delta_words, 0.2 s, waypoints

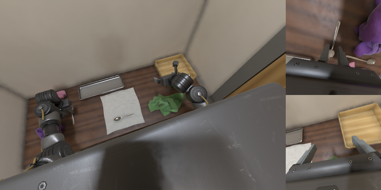R 132 633 454, -24 70 67, 94 0 33, 110. L -477 771 273, 0 100 -1, -94 0 -35, 24. Base. Camera 820, 0 89 46, 100 0 0

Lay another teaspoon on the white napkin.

R right 0 L left 2 down 7 away 2 tipaway 0
